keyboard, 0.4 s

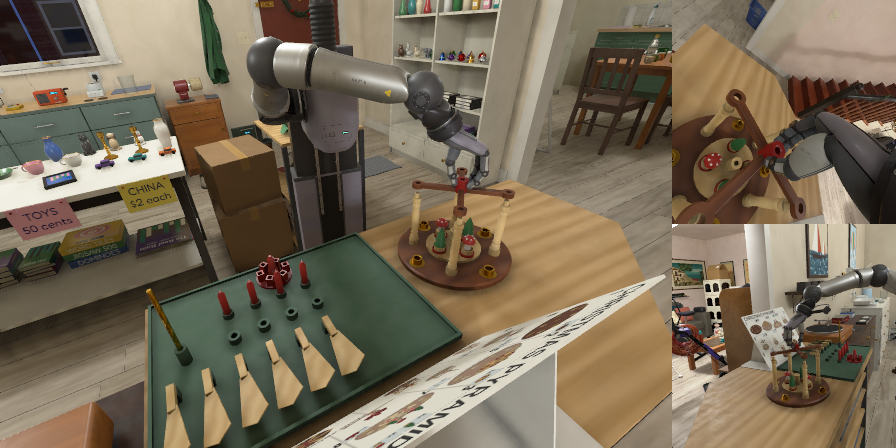R 240 294 592, 0 100 0, 100 0 -6, 16, tips 13 23 104, 17 53 105, 4 50 106, -11 46 102. Base. Camera 485, -4 54 84, 100 7 0

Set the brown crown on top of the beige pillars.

> d1 f7 k1 l1 x15
